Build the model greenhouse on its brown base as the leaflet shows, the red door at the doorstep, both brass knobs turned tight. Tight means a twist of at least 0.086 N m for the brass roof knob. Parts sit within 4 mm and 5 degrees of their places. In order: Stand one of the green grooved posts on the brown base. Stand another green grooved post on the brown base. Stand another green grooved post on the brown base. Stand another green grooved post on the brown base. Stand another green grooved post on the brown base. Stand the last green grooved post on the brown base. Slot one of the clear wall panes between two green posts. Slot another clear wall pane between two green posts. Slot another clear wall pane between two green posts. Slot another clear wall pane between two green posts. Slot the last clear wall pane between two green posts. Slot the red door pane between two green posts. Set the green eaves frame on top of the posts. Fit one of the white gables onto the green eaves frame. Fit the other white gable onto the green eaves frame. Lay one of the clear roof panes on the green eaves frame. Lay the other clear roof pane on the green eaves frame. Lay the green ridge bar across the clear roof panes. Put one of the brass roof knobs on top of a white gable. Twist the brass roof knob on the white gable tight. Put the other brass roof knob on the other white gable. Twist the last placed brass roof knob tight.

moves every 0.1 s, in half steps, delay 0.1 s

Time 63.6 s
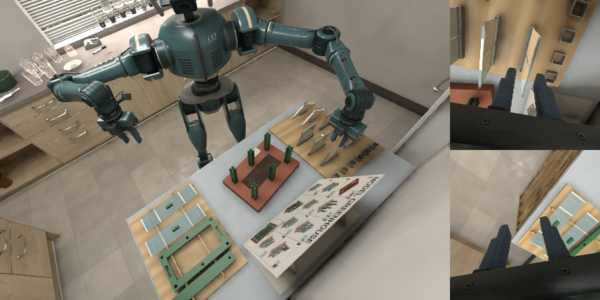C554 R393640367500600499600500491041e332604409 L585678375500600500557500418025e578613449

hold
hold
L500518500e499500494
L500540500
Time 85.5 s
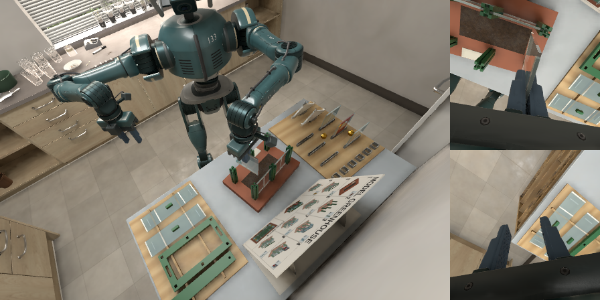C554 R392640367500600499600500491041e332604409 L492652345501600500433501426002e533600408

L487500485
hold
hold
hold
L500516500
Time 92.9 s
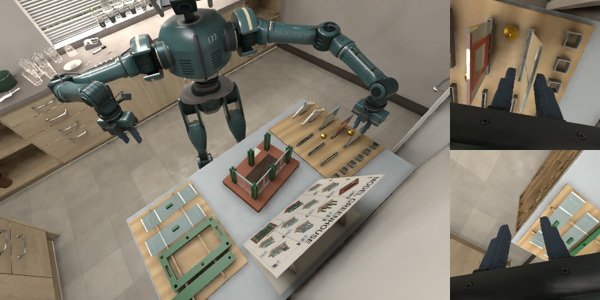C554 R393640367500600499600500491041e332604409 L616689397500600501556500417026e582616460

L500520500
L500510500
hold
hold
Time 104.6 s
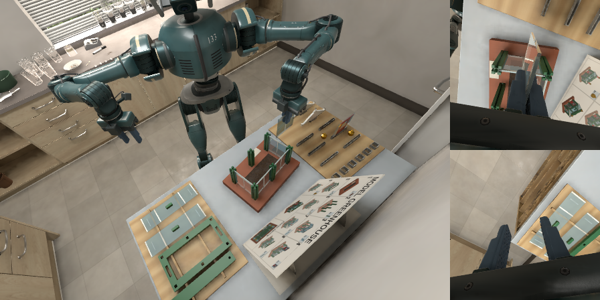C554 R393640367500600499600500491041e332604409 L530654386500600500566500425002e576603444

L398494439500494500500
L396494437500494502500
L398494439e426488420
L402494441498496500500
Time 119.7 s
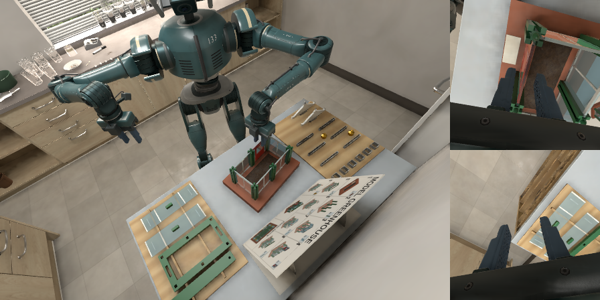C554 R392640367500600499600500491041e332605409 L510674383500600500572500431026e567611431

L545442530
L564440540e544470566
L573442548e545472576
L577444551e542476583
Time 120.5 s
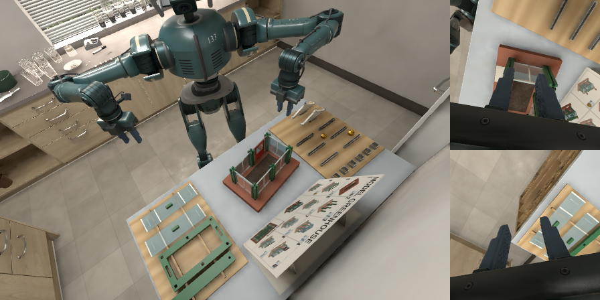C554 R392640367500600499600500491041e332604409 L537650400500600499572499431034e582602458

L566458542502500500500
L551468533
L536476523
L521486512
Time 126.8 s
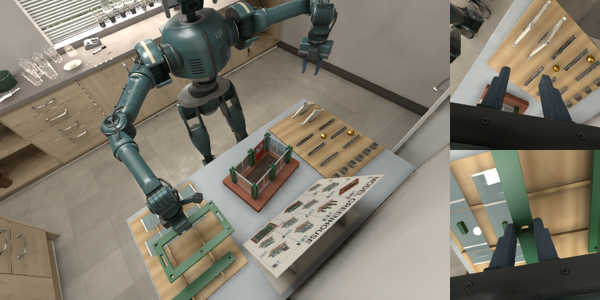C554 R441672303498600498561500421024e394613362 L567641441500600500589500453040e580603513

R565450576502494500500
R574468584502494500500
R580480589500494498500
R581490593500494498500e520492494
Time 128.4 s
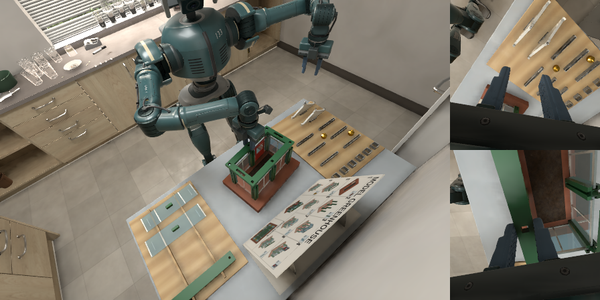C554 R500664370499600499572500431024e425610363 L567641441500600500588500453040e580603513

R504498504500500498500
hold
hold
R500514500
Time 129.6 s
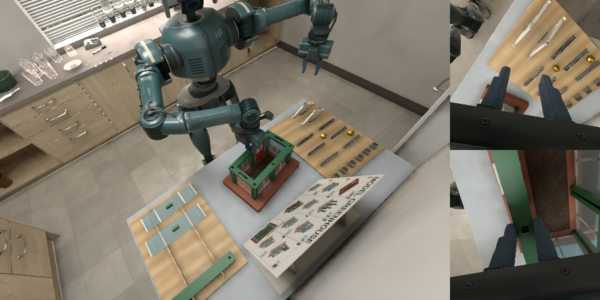C554 R501673371499600499572500431024e426614363 L567641441500600500589500453040e580603513

hold
R500500500500500500512
hold
hold
R500500500
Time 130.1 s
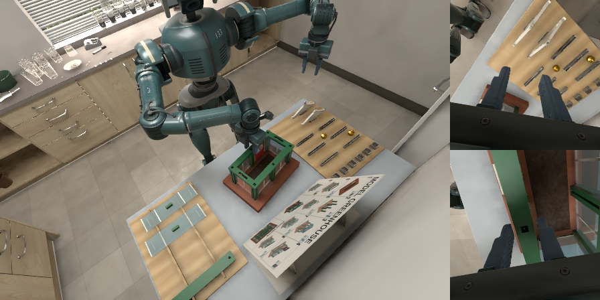C554 R501673371499600499572500431036e426614363 L567641441500600500588500453040e580603513

R500492500
R500476500
R490462497
R471456493
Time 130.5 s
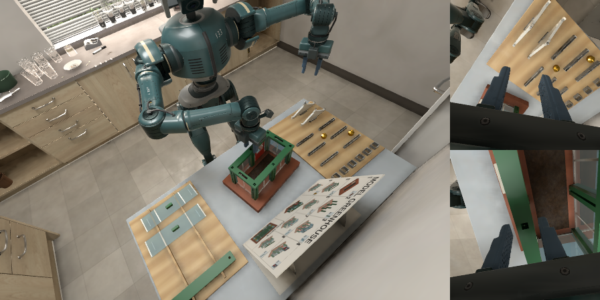C554 R500668371499600499572500431036e426612363 L567641441500600500588500453040e580603513

R445452487
R420454485
R404458481
R396460479e397474497
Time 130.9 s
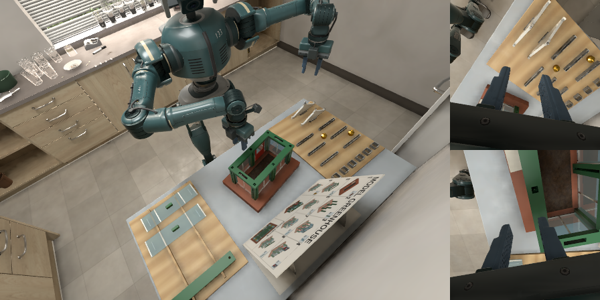C554 R488660368500600499572499431036e416609361 L567641441500600500588500453040e580603513

R387460476500500500504e386480504
R386462478e389484514
R383464476
R383466476
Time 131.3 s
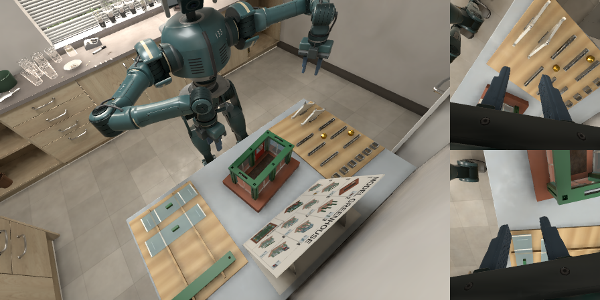C554 R461651363500600498572499431040e386604363 L567641441500600500588500453040e580603513

R383462476
R383464476
R392468478
R406472480
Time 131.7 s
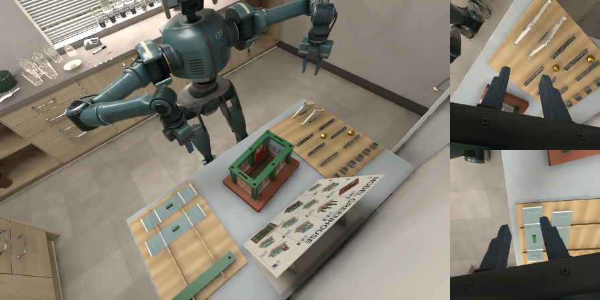C554 R440644358500600499572499430040e370604370 L567641441500600500588500453040e580603513

R428478484
R449484489
R471492495
R488496497
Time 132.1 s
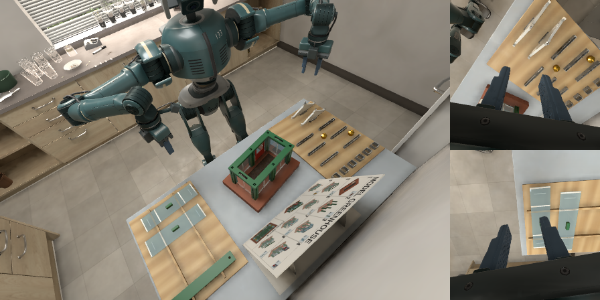C554 R426640356500600499572499430040e357605378 L567641441500600500589500453040e580603513

hold
hold
hold
B500500495
B500500481
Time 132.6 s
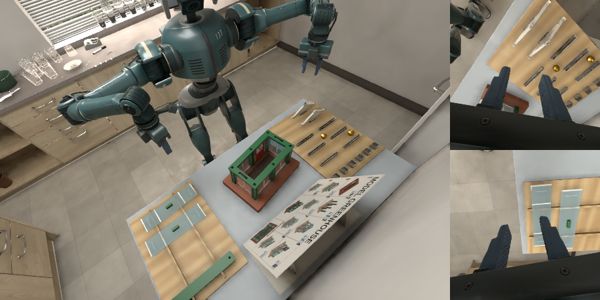C554 R425640356500600499572499430040e357605379 L567641441500600500588500453040e580603513

B500500464
B500500453
B500500456
B500500471
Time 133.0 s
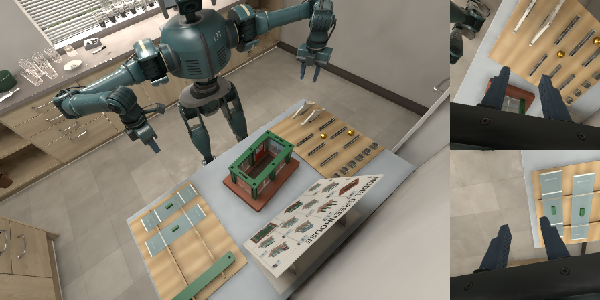C554 R411640359500600499563499422040e345605390 L561641427500600500582500443040e583603497

hold
hold
hold
hold
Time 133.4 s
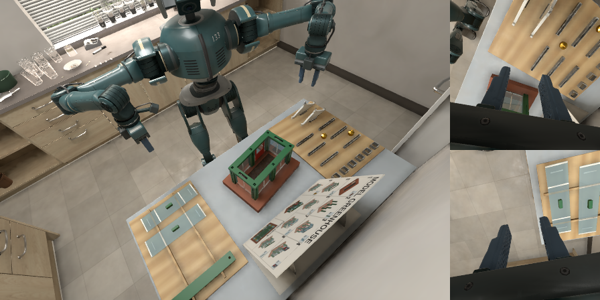C554 R409640360499600499562499421040e344605392 L561641425500600500581500442040e584603494

hold
L508516503500504500486
L517534509500508500500
L528560516500512500500
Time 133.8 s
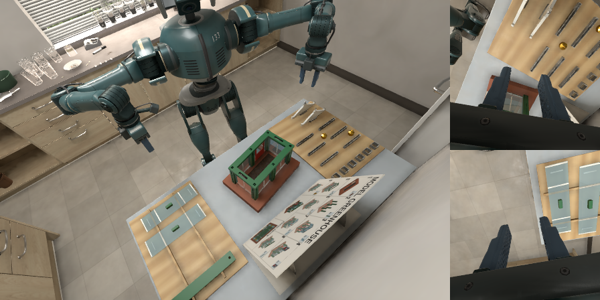C554 R409640360499600499562500421040e344605392 L562643426500600500580500440033e584604495

L538580521500516500500
L547594526500520500500
L551602528500522500500
L551604528500522500500
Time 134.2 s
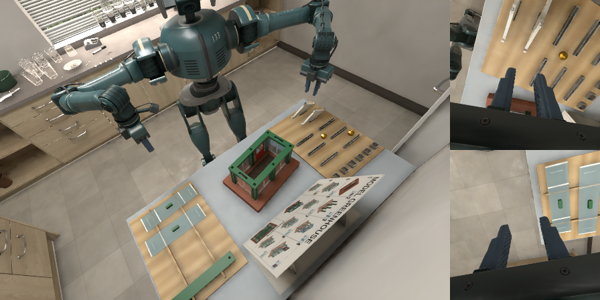C554 R409640360499600499562499421040e344605392 L571663431500600500570500429026e583609505

L549600526500522500500
L544590524500520500500
L536574521498516498500
L525552514498510498500
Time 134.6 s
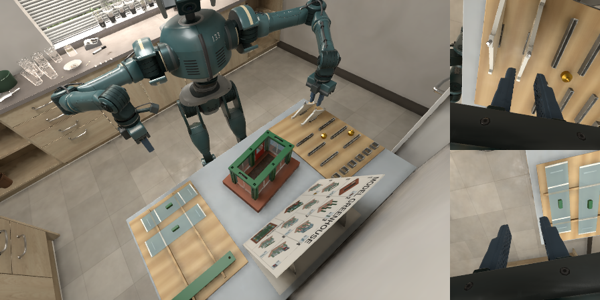C554 R409640360499600499562500421040e344605392 L580682436500600500560500420026e582612509

L517534509500506500500
L506516503500504500500
L502506502
hold
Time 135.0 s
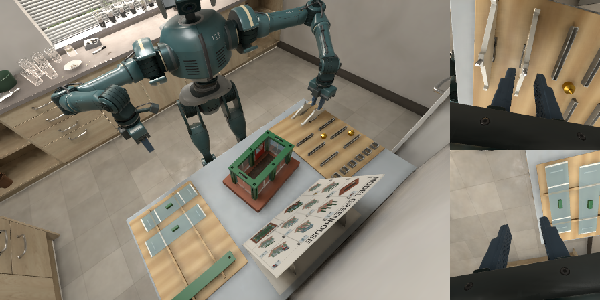C554 R409640360499600499562500421040e344605392 L582686437500600500557500418026e581612510

hold
L500514500
L498530500
L498542500
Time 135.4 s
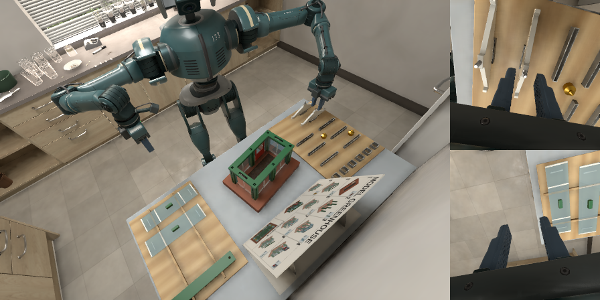C554 R409640360499600499562500421040e344605392 L582688437500600500557500418026e581612510

L500548500
L500548500
L500546500
L500538500
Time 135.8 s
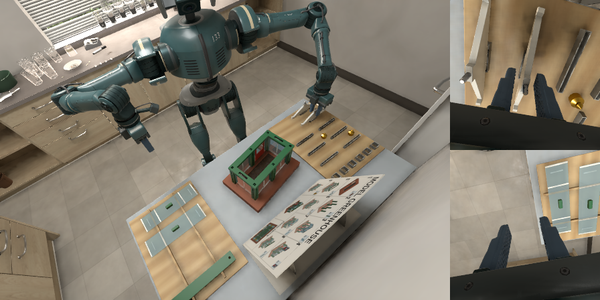C554 R409640360499600499562500421040e344605392 L582699437500600500557500418026e582614506

L500528500500500500474
L500516500
L500506500
hold
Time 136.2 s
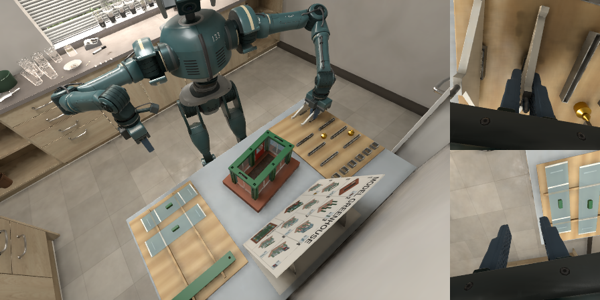C554 R409640360499600499562500421040e344605392 L582703437500600500557500418008e582615505

hold
L500480500
L500458500
L498432496500502500500
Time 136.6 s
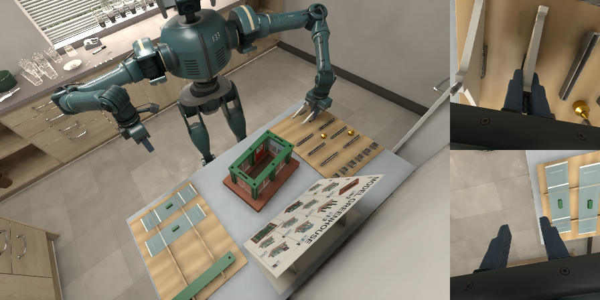C554 R409640360499600499562500421040e344605392 L582699437500600500557500418007e582614506

L491414493500504500500
L484404483500506500500
L476404476500510500500
Re500500502 L464408461502516500500e507484471
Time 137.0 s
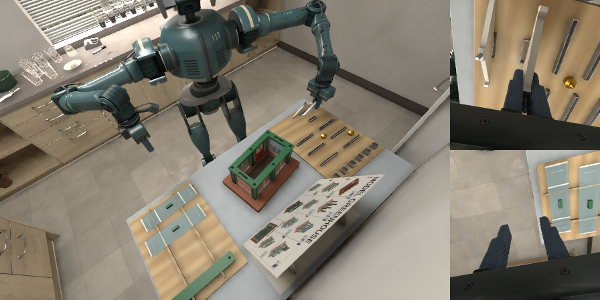C554 R409640360499600499562500421040e344605392 L579680434500600499553499415007e582612508

L451418450502520500500e514484451
L440434435500526500500e510486431
L427448426500532502500e508486415
L420466417500536502500e505484397
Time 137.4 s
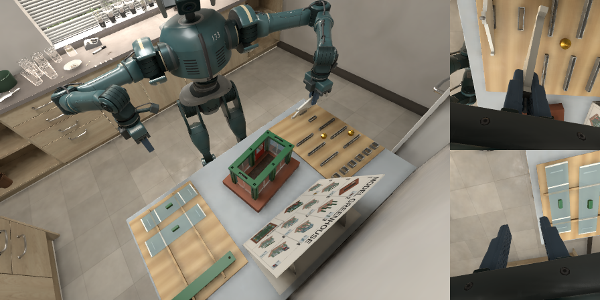C554 R409640360499600499562500421040e344605392 L567666421500600500537500407007e584609494

L416480411500536500500
L411490410500536500500
L409494408498538500500
L411494408498538500500
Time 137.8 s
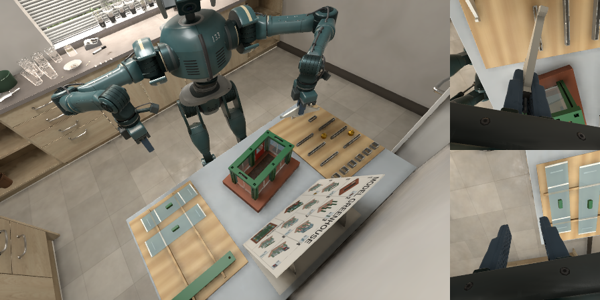C554 R409640360499600499562500421040e344606392 L551663405500600501514501401007e583607476

L411494408498538500500e457488385
L411496408500538500500
L411494408498540500500
L409494408498540500500
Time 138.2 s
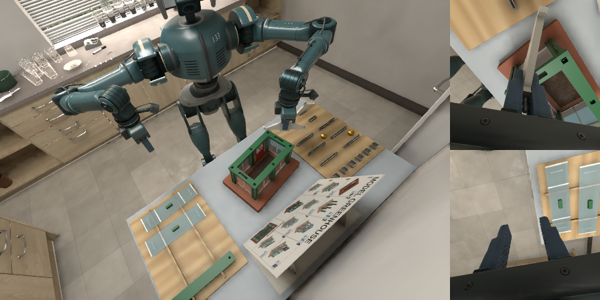C554 R409640360499600499562500421040e344606392 L532662386501600501486501401007e574605452

L409494408498538500500
L411496408500538500500e411496410
L413496407500538500500e402498417
L413496407498538500500e393498423
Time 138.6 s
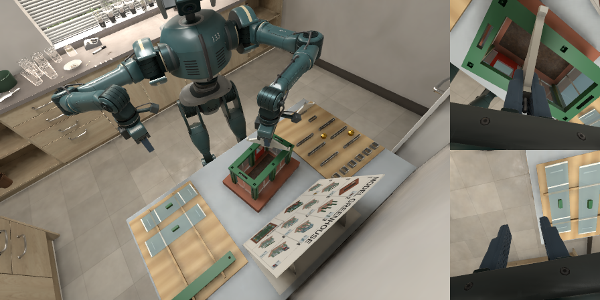C554 R409640360499600499562500421040e344605392 L511660364501600501455501410007e552605426

L414496411498538500500e383502432
L424496421498534500500e387502448
L436496432498528500500e388504456
L455498450498520500500e411502474
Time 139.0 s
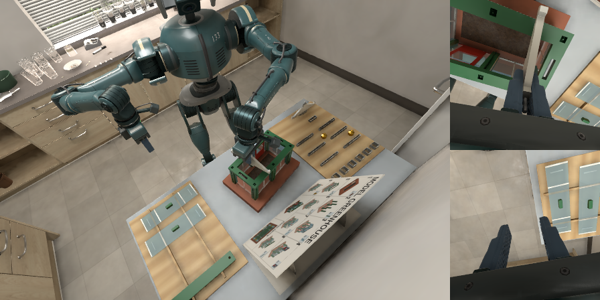C554 R409640360499600499562500421040e344605392 L495660347501600500435501424007e528605414

L469498467498514500500
L488498483
hold
L504500498500500500500
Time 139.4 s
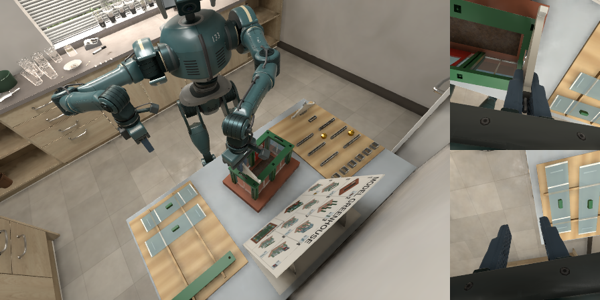C554 R409640360499600499562500421040e344606392 L491659343501600499430500428007e519606413

hold
hold
L500512500
L502524498
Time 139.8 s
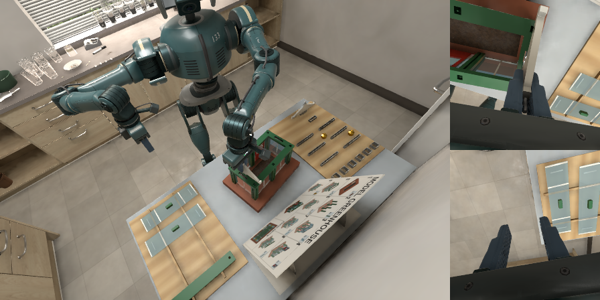C554 R409640360499600499562500421040e344606392 L491659343501600500430500428007e519606412

L502532498
L500532498
L500530500
L500524500
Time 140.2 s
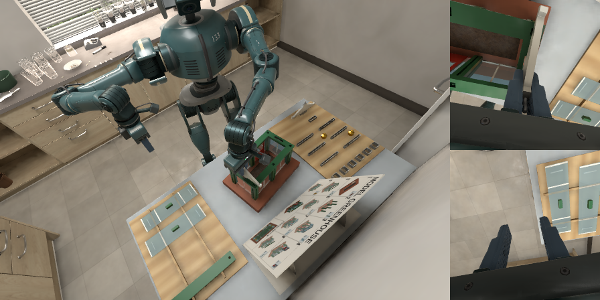C554 R409640360499600499562500421040e344606392 L491667342501600500430500428007e519610412

L500520500
L500516500
L500510500
hold
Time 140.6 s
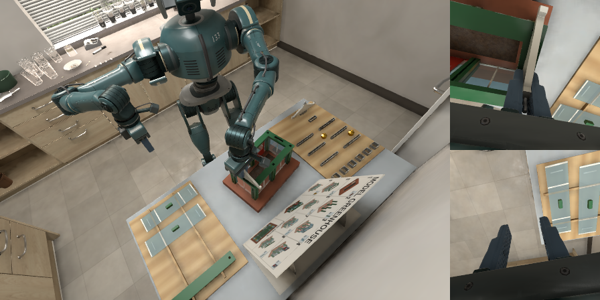C554 R409640360499600499562500421040e344606392 L491670342500600500430500428007e519611412

hold
L500500500500500500519
hold
hold
hold
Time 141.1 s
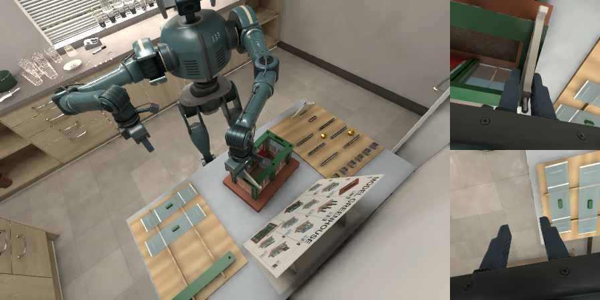C554 R409640360499600499562500421040e344606392 L491670342500600500430500428020e519612412

hold
hold
L500490500
L500472500
L500450500
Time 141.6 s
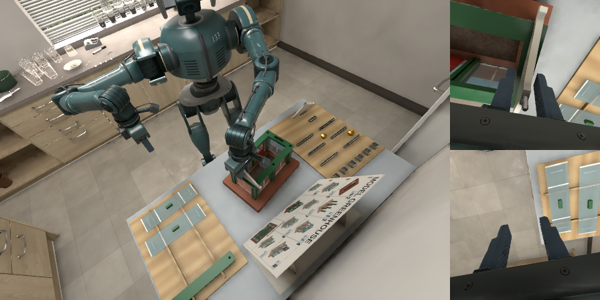C554 R409640360499600499562500421040e344606392 L491668342500600500430500428026e519610412

L500430500
L503426506
L509438513500496500500e520464504
L525460530500488500500e558470515
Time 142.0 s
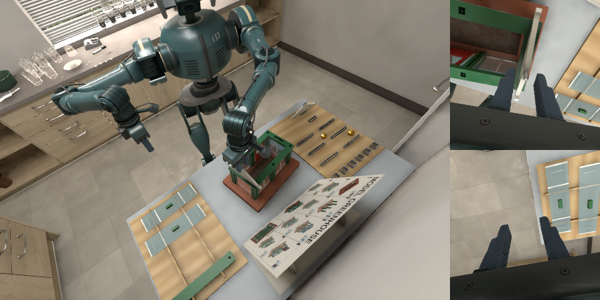C554 R409640360499600499562499421040e344606392 L492654344500600500431500428026e521603413

L543480554500478500500e597478529
L559500577502472500500e618494541
L568514588502468500500
L568524590500468500500
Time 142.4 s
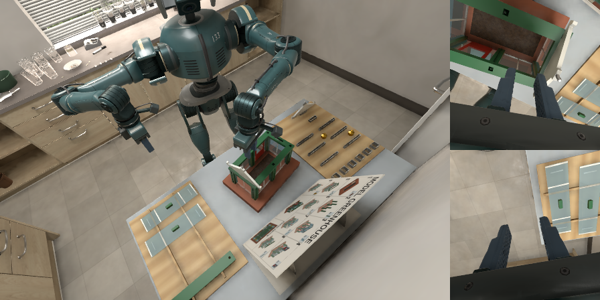C554 R409640360499600499562500421040e344606392 L501652355501600500443500418026e537601418

L571530594500466502500
L573534596502464502500e597512578
L573538594502464500500
L571538594502466500500
